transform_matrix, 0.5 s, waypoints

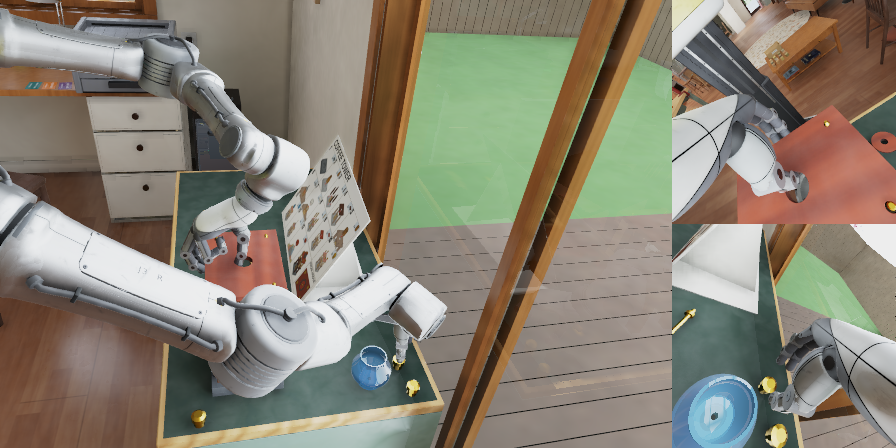R 766 -251 67, 0 0 -100, 76 65 0, 41, tips 14 22 134, 26 79 135, 7 79 136, -11 43 71. L 452 -56 265, 2 -1 -100, 94 -35 2, 48, tips 13 -18 134, 26 -83 135, 7 -83 135, -11 -47 60. Base. Camera 205 -751 866, 48 67 -57, 84 -53 9
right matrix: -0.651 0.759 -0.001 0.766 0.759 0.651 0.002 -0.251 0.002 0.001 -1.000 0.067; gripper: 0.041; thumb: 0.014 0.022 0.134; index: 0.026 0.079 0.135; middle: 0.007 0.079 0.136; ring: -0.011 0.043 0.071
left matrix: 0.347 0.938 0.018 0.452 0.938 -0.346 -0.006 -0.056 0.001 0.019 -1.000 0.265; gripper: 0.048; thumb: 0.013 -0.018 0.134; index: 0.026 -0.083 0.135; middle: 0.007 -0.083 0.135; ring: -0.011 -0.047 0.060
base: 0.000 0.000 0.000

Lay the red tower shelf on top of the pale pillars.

right matrix: -0.651 0.759 -0.001 0.766 0.759 0.651 0.001 -0.251 0.001 0.000 -1.000 0.067; ring: -0.011 0.043 0.072
left matrix: 0.347 0.938 0.020 0.452 0.938 -0.347 -0.007 -0.056 0.000 0.021 -1.000 0.260; gripper: 0.034; thumb: 0.014 -0.049 0.126; index: 0.024 -0.068 0.132; middle: 0.006 -0.068 0.131
